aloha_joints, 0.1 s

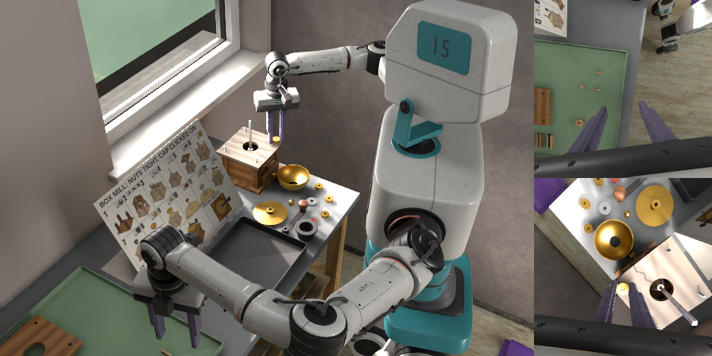R joints 86 68 -87 93 -91 90 -91, 464 -415 131, 0 0 -100, 90 43 0, 24. L joints 124 62 -121 91 -75 90 -67, 470 399 228, 0 0 -100, -100 3 0, 64. Torso joints 377. Base. Camera 137 1009 1215, 18 -74 -65, -97 -24 0
[2.164, 1.079, -2.110, 1.581, -1.302, 1.566, -1.172, 0.50, 1.495, 1.190, -1.510, 1.615, -1.595, 1.565, -1.587, 0.18, 0.377, 0.000, 0.000, 0.000]

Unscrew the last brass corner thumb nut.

[2.162, 1.079, -2.111, 1.580, -1.303, 1.565, -1.172, 0.50, 1.484, 1.191, -1.494, 1.616, -1.599, 1.565, -2.111, 0.00, 0.377, 0.000, 0.000, 0.000]
